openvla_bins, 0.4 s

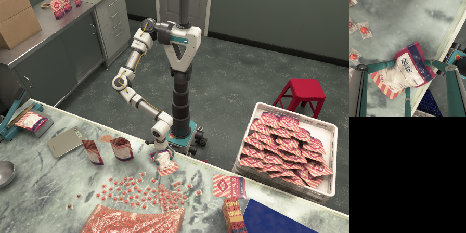R -81 266 1544, 0 66 75, 52 -64 57, 86, tips 0 -47 199, 42 25 199, -45 26 200. Base. Camera 1349, 0 -66 -75

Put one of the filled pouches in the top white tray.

127 117 116 128 128 128 93 128 131 127 126 127 128 130 127 127 128 128 128
